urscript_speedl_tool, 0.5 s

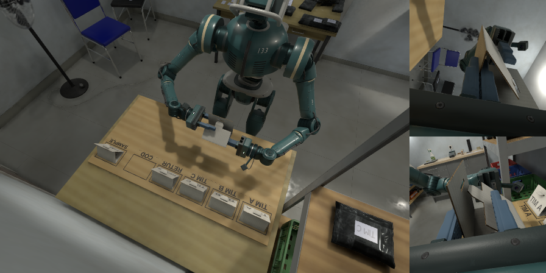R 43 775 536, 90 -1 -43, -43 0 -90, 37. L 84 832 491, -91 0 42, -1 -100 -1, 1. Base. Camera 1050, 0 85 52, 100 0 0

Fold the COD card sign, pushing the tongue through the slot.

speedl(in_tool([-0.002, 0.000, -0.001, 0.01, 0.00, 0.00]), a=5) # right
rq_move(154) # right
speedl(in_tool([0.000, 0.000, 0.000, 0.00, 0.00, 0.00]), a=5) # left
rq_move(255) # left
set_base([0.000, 0.000, 0.000])
